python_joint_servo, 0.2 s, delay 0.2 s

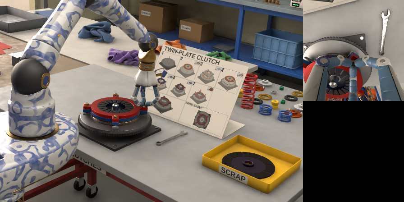R joints -19 46 -29 92 28 50 108, 568 -9 107, -1 0 -100, -63 -78 0, 8, tips 0 -12 131, 10 6 131, -11 5 131. Torso joints 594. Base. Camera -734 -1134 822, 71 60 -37, 66 -75 6
arm.servo_j([-0.332, 0.801, -0.508, 1.610, 0.483, 0.866, 1.882])
arm.gripper.move(0.008)
arm.move_thumb(0.000, -0.012, 0.131)
arm.move_index(0.010, 0.006, 0.131)
arm.move_middle(-0.011, 0.005, 0.131)
torso.move(0.594)
base.move(0.000, 0.000, 0.000)

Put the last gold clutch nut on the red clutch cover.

arm.servo_j([-0.436, 0.855, -0.674, 1.609, 0.640, 0.915, 2.529])
arm.gripper.move(0.010)
arm.move_thumb(0.000, -0.013, 0.131)
arm.move_index(0.012, 0.006, 0.132)
arm.move_middle(-0.012, 0.006, 0.132)
